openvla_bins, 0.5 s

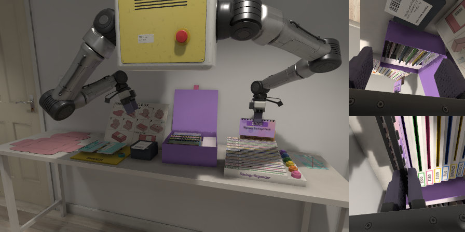R 451 20 1099, 0 98 20, -28 19 -94, 8. L -222 -35 1079, 39 91 17, 3 -20 98, 94. Base. Camera 1253, 0 -98 -20

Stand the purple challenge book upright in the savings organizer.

132 146 131 128 128 128 0 128 128 128 128 128 128 254 128 128 128
